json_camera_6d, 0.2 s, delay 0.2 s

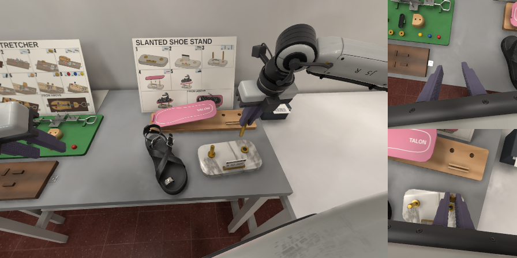R 169 -25 512, -4 45 89, 99 -10 9, 13. L -349 49 377, -12 36 93, 95 -23 21, 45. Head -18 48. Camera 492, 0 -67 -74
{"right": {"position": [0.169, -0.025, 0.512], "rotation": [-0.131, -0.888, 0.441, 0.991, -0.100, 0.094], "gripper": 0.013}, "left": {"position": [-0.349, 0.049, 0.377], "rotation": [-0.288, -0.906, 0.311, 0.951, -0.231, 0.207], "gripper": 0.045}, "head": [-0.316, 0.838]}

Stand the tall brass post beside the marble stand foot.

{"right": {"position": [0.179, 0.013, 0.493], "rotation": [-0.155, -0.881, 0.447, 0.987, -0.121, 0.103], "gripper": 0.007}, "left": {"position": [-0.348, 0.049, 0.377], "rotation": [-0.288, -0.906, 0.310, 0.951, -0.231, 0.208], "gripper": 0.045}, "head": [-0.315, 0.838]}
